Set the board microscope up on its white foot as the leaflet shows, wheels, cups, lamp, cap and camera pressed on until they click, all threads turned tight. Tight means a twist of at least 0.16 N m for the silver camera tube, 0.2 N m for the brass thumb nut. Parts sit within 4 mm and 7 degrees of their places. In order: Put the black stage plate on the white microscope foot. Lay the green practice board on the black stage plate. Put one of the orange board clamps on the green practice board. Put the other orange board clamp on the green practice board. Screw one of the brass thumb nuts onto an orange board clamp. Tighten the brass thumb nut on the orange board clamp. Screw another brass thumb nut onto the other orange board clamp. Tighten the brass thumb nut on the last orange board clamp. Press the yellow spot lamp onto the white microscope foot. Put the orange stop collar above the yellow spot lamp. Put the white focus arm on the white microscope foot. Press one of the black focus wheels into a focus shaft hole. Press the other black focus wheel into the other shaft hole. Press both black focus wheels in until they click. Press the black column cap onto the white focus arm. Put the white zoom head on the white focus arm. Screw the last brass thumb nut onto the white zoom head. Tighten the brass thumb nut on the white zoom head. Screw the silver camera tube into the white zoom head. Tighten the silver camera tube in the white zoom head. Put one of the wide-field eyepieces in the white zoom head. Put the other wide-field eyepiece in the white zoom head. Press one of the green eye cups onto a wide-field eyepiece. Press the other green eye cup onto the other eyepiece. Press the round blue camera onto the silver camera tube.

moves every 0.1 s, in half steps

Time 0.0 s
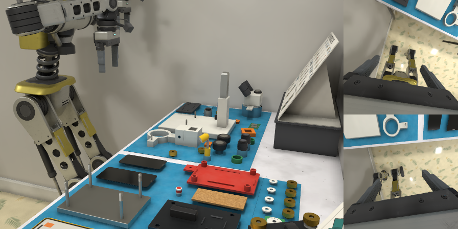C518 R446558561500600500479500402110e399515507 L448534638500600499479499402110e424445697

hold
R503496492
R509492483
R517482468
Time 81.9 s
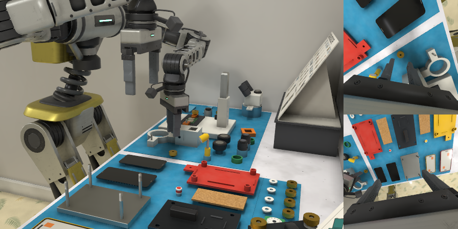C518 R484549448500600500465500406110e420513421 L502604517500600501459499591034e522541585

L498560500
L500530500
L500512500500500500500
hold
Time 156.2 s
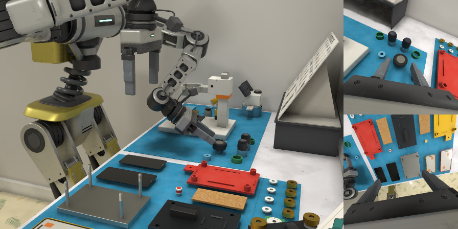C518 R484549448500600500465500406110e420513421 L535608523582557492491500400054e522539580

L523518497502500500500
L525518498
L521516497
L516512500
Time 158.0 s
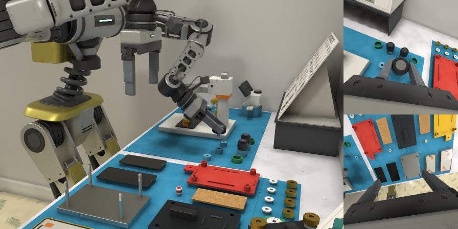C518 R484549448500600500465500406110e420513421 L541599524577562488484501401042e525529587

Re498502500 L488418528515554545500e517386618
L481428532521560550500e499392615
L479436531525560548500
L481442530528556543500
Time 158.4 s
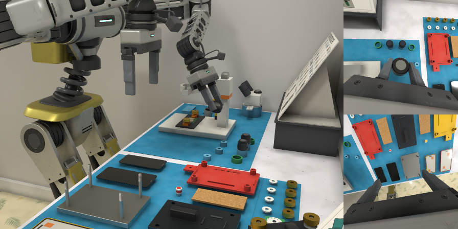C518 R484549448500600500465500406110e420513421 L537582532539588473441502419042e526507610

L483444530529552537500
L485444534533552533500
L484440538538556530500
L485432544546562529500
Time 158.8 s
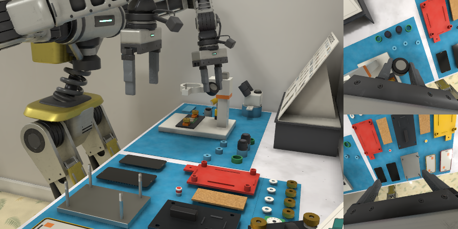C518 R484549448500600500465500406110e420513421 L534570539510599488414502449042e523497615

L484428550553566526500
L488430553554564520500
L492440555551558512500
L496470552544548505500e495474467
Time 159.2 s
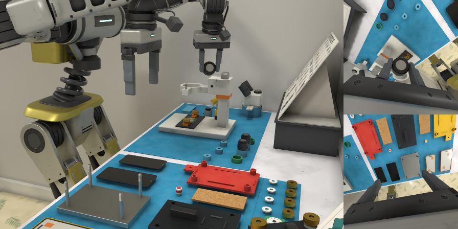C518 R484549448500600500465500406110e420513421 L531557549499598519401501487042e522490609

L499502544538542502500e499486469
L503540537541544498500e505504454
L505566531544550492500
L508582529536542491500
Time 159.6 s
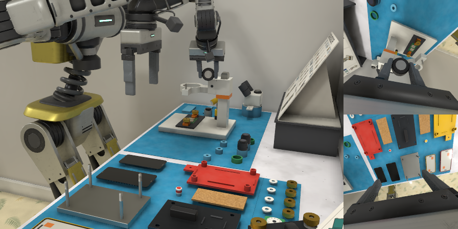C518 R484549448500600500465500406110e420513421 L532566558514586549403501526042e523490599

L510582530523528493500
L512560530511514496500
L512532528
L508512517500500500500
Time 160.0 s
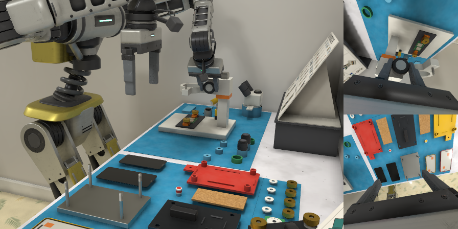C518 R484549448500600500465500406110e420513421 L534577564521582553406501534042e525496597

hold
hold
hold
hold
L500498502
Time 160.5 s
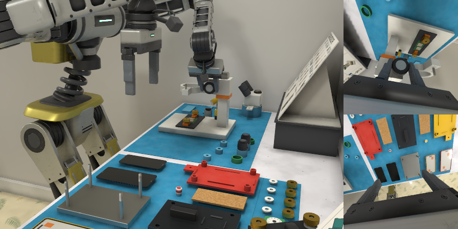C518 R484549448500600500465500406110e420513421 L534577564521582554406501534042e525497598

L501498506
L503500509
L504500511
L504500511
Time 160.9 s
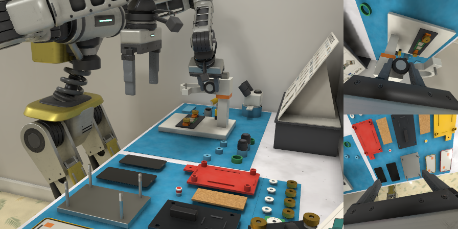C518 R484549448500600500465500406110e420513421 L535577566520582553406501534042e525496599

L504498513e497490506
L506498515e497492506
L502498510
L501498504
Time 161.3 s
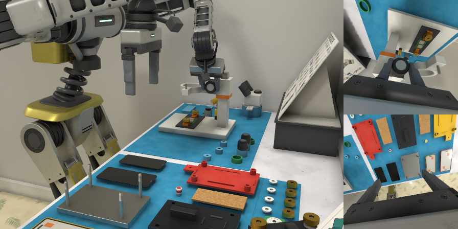C518 R484549448500600500465500406110e420513421 L536577568521582553406501535042e524495601

hold
hold
L500498500500500500512
hold
hold
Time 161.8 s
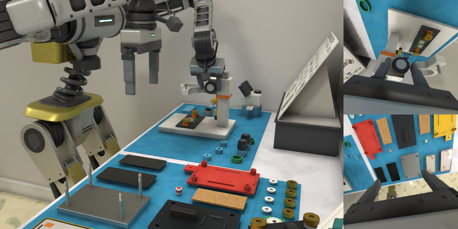C518 R484549448500600500465500406110e420513421 L536577568520582553406501534054e524495601

hold
L497490493
L492472483
L489456476498494500500
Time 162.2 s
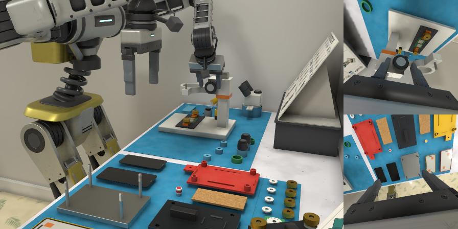C518 R484549448500600500465500406110e420513421 L535573566520582553406501534054e524494600

L487448478493480503500
L490446488483456504540
L493446503473432504540e490482555
L499452518467420501535e486486579
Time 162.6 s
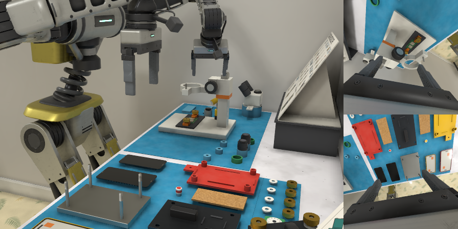C518 R484549448500600500465500406110e420513421 L533561565500590544400501497108e522490606

L506460527466414497500e482492594
L513468536467412491500e475498601
L516474541468412485500
L518486541473416480500
